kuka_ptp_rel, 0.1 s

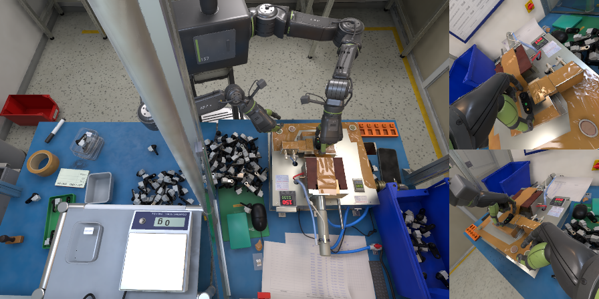R joints 83 14 -85 109 46 -55 119, 422 183 156, -17 74 -65, 98 10 -14, 6, tips 15 32 125, 15 62 125, 6 43 74, -10 40 66, -21 39 59. L joints 92 64 -88 100 77 -62 27, 538 304 133, -3 0 -100, -98 21 3, 41, tips 14 -8 118, 15 -83 117, 6 -45 64, -10 -42 57, -22 -41 52. Torso joints 445. Base. Camera 877 -112 1014, -41 6 -91, 22 98 -3

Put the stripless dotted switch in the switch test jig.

R: PTP_REL {A1 0.68, A2 -0.18, A3 -0.52, A4 -0.13, A5 0.38, A6 -0.09, A7 0.13}
R: GRIP(5.8)
L: PTP_REL {A1 1.36, A2 1.44, A3 -0.79, A4 0.77, A5 0.66, A6 0.38, A7 -0.70}
L: GRIP(43.9)
L: SET_thumb({thumb_x 0.8, thumb_y -0.8, thumb_z -1.1})
L: SET_middle({middle_x 0.0, middle_y 0.1, middle_z 1.0})
L: SET_ring({ring_x 0.1, ring_y 0.6, ring_z 1.1})
